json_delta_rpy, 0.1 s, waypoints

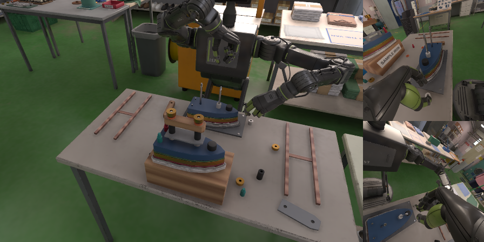R 430 61 297, 0 0 -100, -64 77 0, 16, tips 15 31 125, 24 62 125, 6 62 125, -10 40 66, -22 40 59. L 392 212 75, -32 -23 -92, -59 80 0, 33, tips 15 -22 125, 24 -71 126, 6 -71 126, -10 -40 66, -21 -39 60. Base. Camera 1228 191 667, -72 -26 -64, -34 94 0

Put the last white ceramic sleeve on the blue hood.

{"right": {"position": {"x": 6.3, "y": -37.7, "z": -2.1}, "rotation": {"roll": 0.0, "pitch": 0.6, "yaw": -9.0}, "grip": 0.17, "thumb": {"thumb_x": 0.1, "thumb_y": -0.2, "thumb_z": -0.8}, "index": {"index_x": -0.1, "index_y": -0.4, "index_z": 0.1}, "middle": {"middle_x": 0.0, "middle_y": 0.2, "middle_z": 0.1}, "ring": {"ring_x": -0.1, "ring_y": 0.1, "ring_z": -0.7}, "little": {"little_x": 0.4, "little_y": 0.1, "little_z": -0.7}}, "left": {"position": {"x": 0.8, "y": -0.4, "z": -12.2}, "rotation": {"roll": 0.0, "pitch": 0.1, "yaw": 0.0}, "grip": 0.34, "thumb": {"thumb_x": 0.1, "thumb_y": 0.1, "thumb_z": 0.0}, "index": {"index_x": 0.0, "index_y": -0.1, "index_z": 0.0}, "middle": {"middle_x": 0.0, "middle_y": -0.1, "middle_z": 0.0}, "ring": {"ring_x": -0.1, "ring_y": -0.1, "ring_z": -0.6}, "little": {"little_x": 0.3, "little_y": -0.2, "little_z": -1.1}}, "base": {"forward": 0.1, "left": 0.6, "turn_left": 0.0}}
